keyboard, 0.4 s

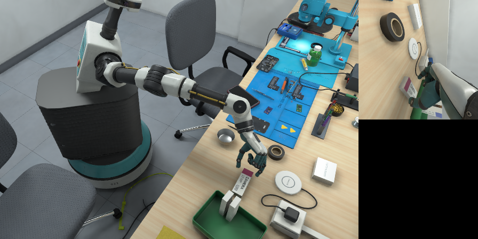R 244 863 518, -31 77 -56, 85 -4 -52, 37, tips 15 11 124, 15 82 125, 6 43 74, -10 41 66, -22 39 60. Camera 911, 0 75 66, 100 1 0

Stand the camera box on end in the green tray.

> d1 f21 i1 j1 x1
